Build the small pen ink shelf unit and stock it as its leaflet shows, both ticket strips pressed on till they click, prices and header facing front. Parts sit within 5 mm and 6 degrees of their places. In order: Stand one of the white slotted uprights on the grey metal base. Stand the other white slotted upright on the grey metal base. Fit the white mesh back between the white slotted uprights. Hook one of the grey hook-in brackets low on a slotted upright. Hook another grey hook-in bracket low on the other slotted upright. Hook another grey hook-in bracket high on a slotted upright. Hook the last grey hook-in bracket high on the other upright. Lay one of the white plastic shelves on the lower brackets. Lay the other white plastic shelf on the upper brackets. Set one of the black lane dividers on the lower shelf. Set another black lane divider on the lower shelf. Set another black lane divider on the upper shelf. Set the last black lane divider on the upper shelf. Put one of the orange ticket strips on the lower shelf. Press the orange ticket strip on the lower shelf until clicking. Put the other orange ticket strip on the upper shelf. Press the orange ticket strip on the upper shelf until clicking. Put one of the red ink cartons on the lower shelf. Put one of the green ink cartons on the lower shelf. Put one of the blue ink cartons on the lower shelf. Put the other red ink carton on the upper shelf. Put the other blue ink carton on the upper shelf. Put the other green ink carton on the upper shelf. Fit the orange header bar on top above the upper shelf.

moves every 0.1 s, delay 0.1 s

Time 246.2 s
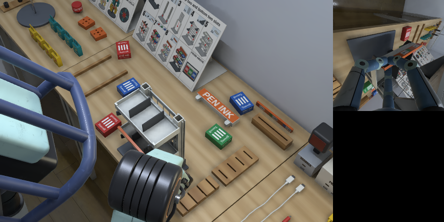C552 R483767406469569565494430571004t500491645i506501645m486507646e491650322

R502500501499500501500
R501500501498500503500
R501501501497500504500
R501502502496500505500
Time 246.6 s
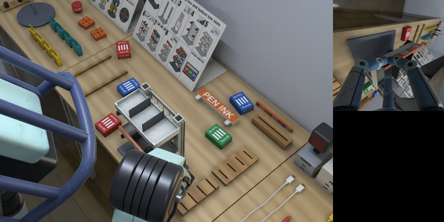C552 R484768406468569564496431572004t500491645i506501645m486507646e491650322

R501502501496500506500
R501502500497500504500
hold
R500500500
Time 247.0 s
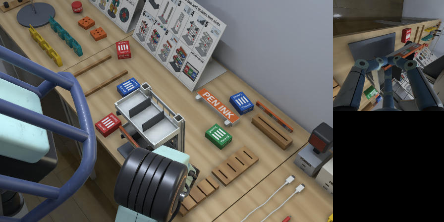C552 R484769406463570560501435576004t500491645i506501645m486507646e493651324

hold
hold
R501500499
R501501498499500500500
R501501498499500499500
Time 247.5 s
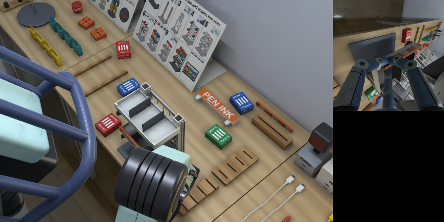C552 R484769406463571560501435576004t500491645i506501645m486507646e493651324

R501500499499500499500
R500500500498500499500
R499501501498500498500
R499501501498500498500
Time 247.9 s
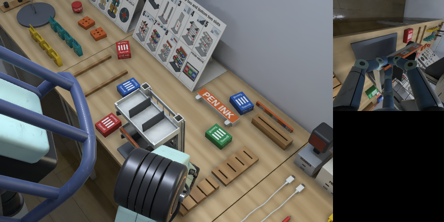C552 R485769406463572559500437577004t500491645i506501645m486507646e493651323

R499501501498500498500
hold
R500500500499500499500
R500500500
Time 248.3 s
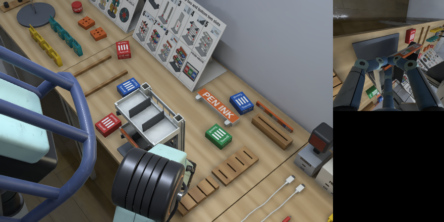C552 R484769406466575557498439579004t500491645i506501645m486507646e492651323

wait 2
Rm515493492
Rt500503498i493498495m511495495
Rt500495500i504505499m502500498
Rt500489502i511509501m496503500
Rt500488503i512510502m495504501
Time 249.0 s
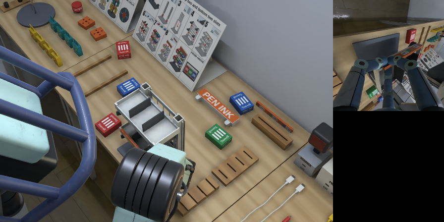C552 R484769406466575556498440580006t500490644i507501645m486507646e492651323

Rt500490502i512509502m495504501
Rt500497501i506504501m498502501
Ri501501500
R500500499i499499500
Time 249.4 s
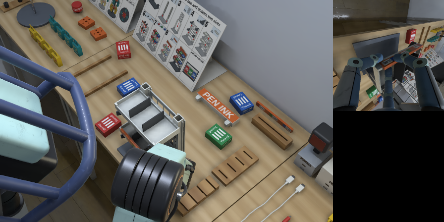C552 R484769406466575556498440580028t500478647i519511646m481511647e492651323

R502495495
R505489490
R505488488
R504490490
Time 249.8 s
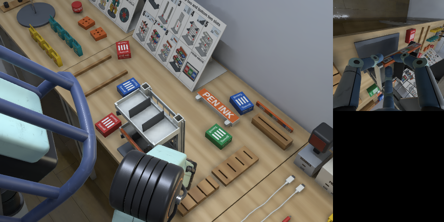C552 R485768405466575556498439580027t500479647i518511646m482511647e491649320

R503494495
hold
hold
hold
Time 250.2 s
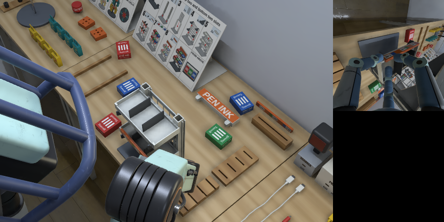C552 R487764401466575556498439580027t500479647i518511646m482511647e491647317

hold
R491502498499499501500t500506500i496498501m505497500
R481503496498498501500
R469504493497498501500t500506500i496498500m505497500
R459503491496498501500t500504498i496497498m504497498
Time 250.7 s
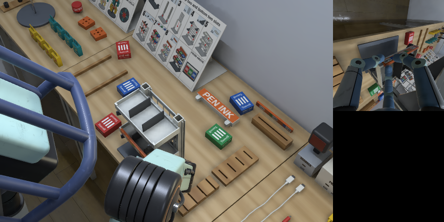C552 R482765400465576555497441580020t500483647i516509647m484509647e489647317

R451498492497498498500t500509496i488493494m511493494
R450492495498500493500t500501500i498499500m501499500
R468488508500504486500t500498501
R488488521503508480500t500496502
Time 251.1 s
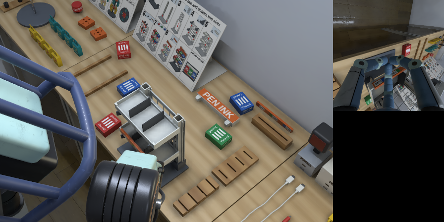C552 R462764397467580551494445583003t500490645i508505644m492504644e481644314

R502503524502508475500
R510520521499507472500
R514523521498506469500
R514516520498506468500
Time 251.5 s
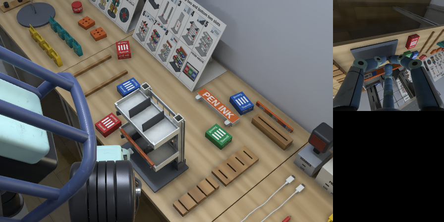C552 R461764405498584554485446583011t500486647i512507647m488506647e473646319

R512500519500508469500
R510487520503509471500
R508482519504508477500
R509484517503507482500
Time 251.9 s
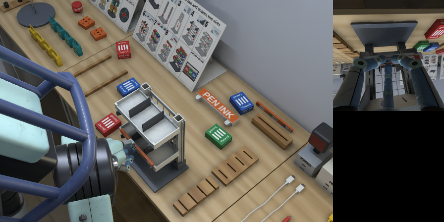C552 R467767414541575552472457586012t500486647i512507647m488507647e462654332

R510492513502505489500
R510500510501502494500
R506503505
R502502501
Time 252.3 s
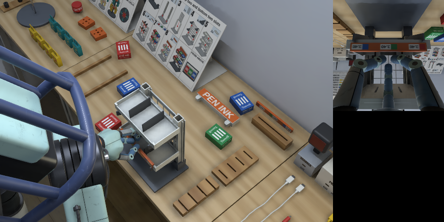C552 R472762420561562550470460587012t500486647i512507647m488507647e458658338

R500500500501500500500
hold
hold
R502504501500500501500
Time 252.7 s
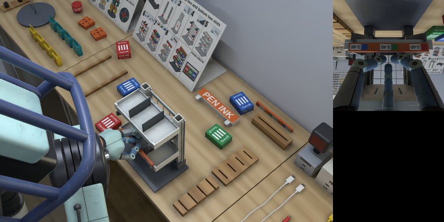C552 R473762421562561550470459586012t500486647i512507647m488507647e458659338

R503508502
R502509501500500501500
R501508500
R501508500
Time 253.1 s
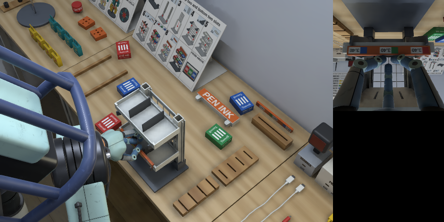C552 R474765421561561550471459586011t500487646i512508647m488507647e459660340

R500510501t500497501
R500511502t500495502i503497500
R500510502t500493504
R500510502499499501500t500491505i504496501
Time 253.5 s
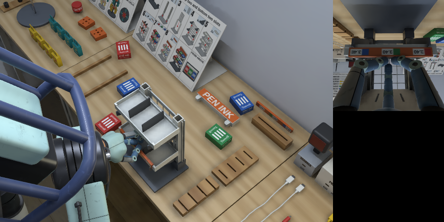C552 R474766421561561550471459586008t500491644i510509646m488507647e458660341

R499509502t500490505i505496501
R499505503t500488506
R499502503t500486506i506495501
R500501503t500486506i507495502
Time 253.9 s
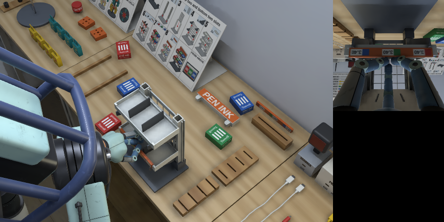C552 R474766421561561550470459586007t500491644i509509646m488507647e459660340

R501500502t500486506
Ri507498502
R500501500t500489504
R499498500i506501502
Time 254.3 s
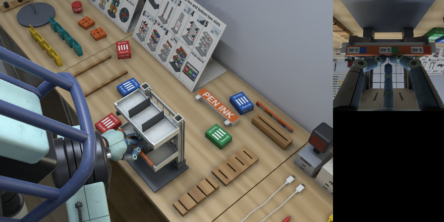C552 R474765422561562550470459586011t500486647i512504646m488507647e459660340

R498494498i505502502
R494490494t500495501
R490488491t500499500i500502500
R492492494t500507498i497502499
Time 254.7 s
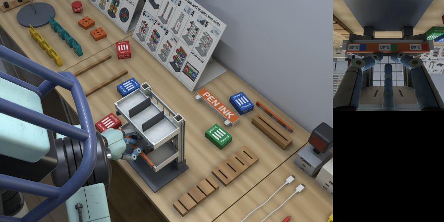C552 R473762421560562550470459586020t500477650i517505648m488507647e459658338

Rt500508497i496502499
Rt500507497
Rt500504498
R499500499
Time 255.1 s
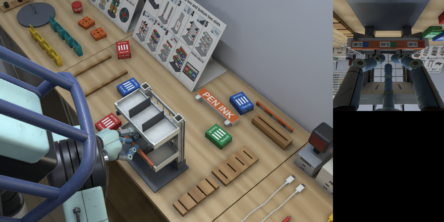C552 R471760419560562550470459586015t500483648i514507647m488507647e458657336

R495500496t500501500
R489500491
R483500487
R481500485
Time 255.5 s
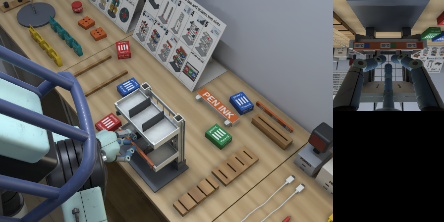C552 R469760418560562550470459586013t500486647i513507647m488507647e457656335

R484500487
R489500491
R495501496
hold
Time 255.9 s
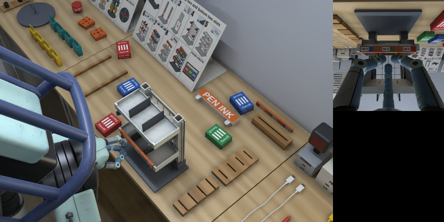C552 R462760412560562550470459586012t500486647i513507647m488507647e454655333

R500500500
hold
hold
B500501500
B499504500
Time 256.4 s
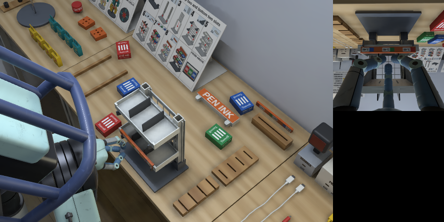C552 R461760412560562550470459586012t500486647i513507647m488507647e454655333

B499507500
B499509500
B499511500
B499513500
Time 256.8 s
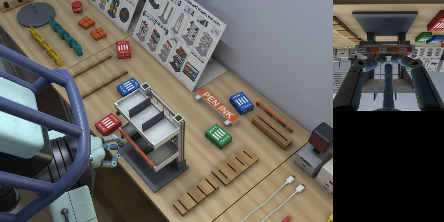C552 R459760413560562550470459586012t500486647i513507647m488507647e452655335

B499516500
B498518500
B498521500
B498523500
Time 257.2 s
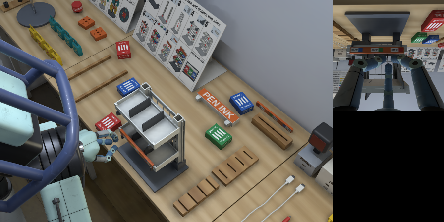C552 R455760418560562550470459586012t500486647i513507647m488507647e447655339

B497524500
B497526500
B497529500
B497530500
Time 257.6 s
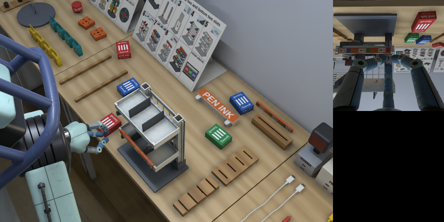C552 R446760427560562550470459586012t500486647i513507647m488507647e439655347

R499501501 B497532499
B497533499
B496534500
B496535500
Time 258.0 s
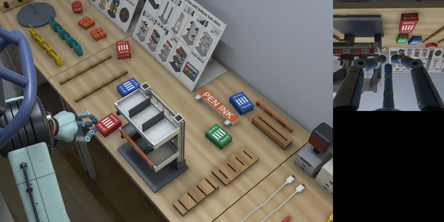C552 R436760437560562550470459586012t500486647i513507647m488507647e429655357

B496536500
B496537500
B496538500
B497538500
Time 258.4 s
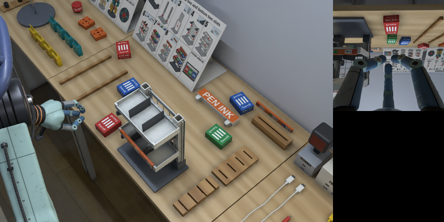C552 R424760448560562550470459586012t500486647i513507647m488507647e418655368

B497539500
B496539500
B496539500
B496539500
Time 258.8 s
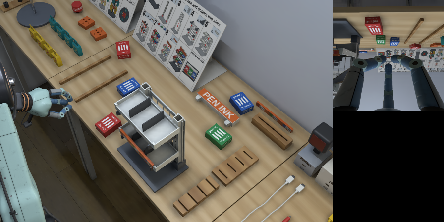C552 R413760459560562550470459586012t500486647i513507647m488507647e405655381

B496539500
B496539500
B496538500
B496537500
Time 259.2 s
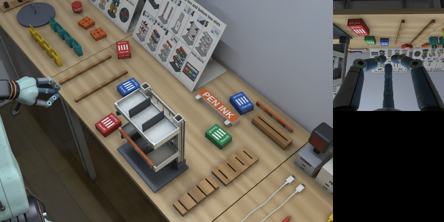C552 R399760473560562550470459586012t500486647i513507647m488507647e393655393

B496537499
B496535499
B497534500
B497533500
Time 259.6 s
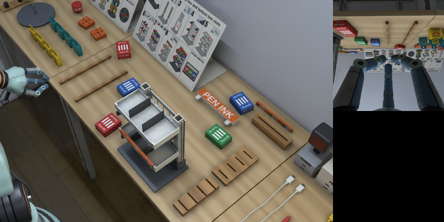C552 R388760485560562550471459586012t500486647i513507647m488507647e381655404

B497531500
B497530500
B497528500
B497526500
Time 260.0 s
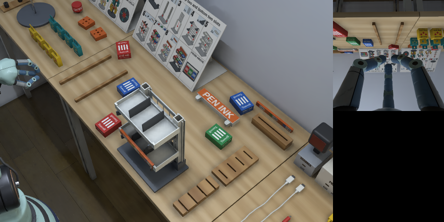C552 R378760494560562550471459586012t500486647i513507647m488507647e371655414

B497524500
B498522500
B498520500
B498518500
